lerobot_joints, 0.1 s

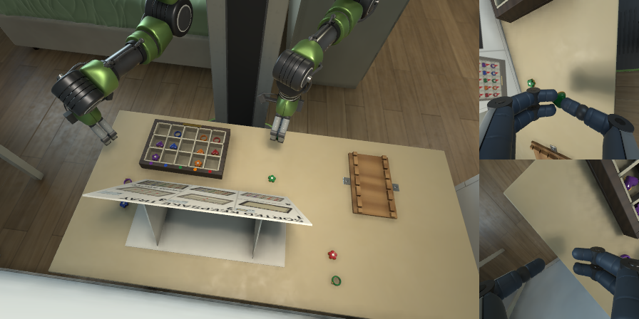R joints 20 -13 111 -40 -105 -86, 320 -380 63, 0 0 -100, 54 84 0, 36, tips 0 -28 130, 12 26 131, -12 26 131. L joints -30 -34 126 1 -107 16, 262 142 60, 44 -6 -90, -87 25 -44, 5, tips 0 11 130, 12 -11 131, -12 -11 130. Torso joints 686. Base. Camera 716 54 730, -48 -3 -88, -11 99 3
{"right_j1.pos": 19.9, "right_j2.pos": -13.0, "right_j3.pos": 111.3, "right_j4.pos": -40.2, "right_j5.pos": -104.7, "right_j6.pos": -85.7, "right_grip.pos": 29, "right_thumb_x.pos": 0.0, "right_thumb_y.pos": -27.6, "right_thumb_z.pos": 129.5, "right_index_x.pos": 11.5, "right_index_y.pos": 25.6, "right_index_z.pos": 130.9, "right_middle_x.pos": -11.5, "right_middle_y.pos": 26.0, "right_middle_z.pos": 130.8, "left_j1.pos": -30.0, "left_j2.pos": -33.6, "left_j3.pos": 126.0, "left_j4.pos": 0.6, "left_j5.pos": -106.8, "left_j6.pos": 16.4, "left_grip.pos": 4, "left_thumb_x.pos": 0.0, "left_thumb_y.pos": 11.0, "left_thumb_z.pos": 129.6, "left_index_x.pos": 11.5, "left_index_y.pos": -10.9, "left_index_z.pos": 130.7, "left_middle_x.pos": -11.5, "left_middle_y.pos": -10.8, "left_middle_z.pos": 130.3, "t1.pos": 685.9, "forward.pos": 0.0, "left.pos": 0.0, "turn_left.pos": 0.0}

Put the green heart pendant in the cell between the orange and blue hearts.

{"right_j1.pos": 19.9, "right_j2.pos": -13.0, "right_j3.pos": 111.3, "right_j4.pos": -40.2, "right_j5.pos": -104.7, "right_j6.pos": -85.7, "right_grip.pos": 29, "right_thumb_x.pos": 0.0, "right_thumb_y.pos": -27.8, "right_thumb_z.pos": 129.4, "right_index_x.pos": 11.5, "right_index_y.pos": 25.7, "right_index_z.pos": 130.8, "right_middle_x.pos": -11.5, "right_middle_y.pos": 26.1, "right_middle_z.pos": 130.7, "left_j1.pos": -30.1, "left_j2.pos": -33.9, "left_j3.pos": 126.2, "left_j4.pos": 0.6, "left_j5.pos": -107.4, "left_j6.pos": 13.9, "left_grip.pos": 0, "left_thumb_x.pos": 0.0, "left_thumb_y.pos": 8.7, "left_thumb_z.pos": 128.7, "left_index_x.pos": 11.5, "left_index_y.pos": -7.9, "left_index_z.pos": 129.0, "left_middle_x.pos": -11.5, "left_middle_y.pos": -8.6, "left_middle_z.pos": 129.4, "t1.pos": 685.9, "forward.pos": 0.0, "left.pos": 0.0, "turn_left.pos": 0.0}
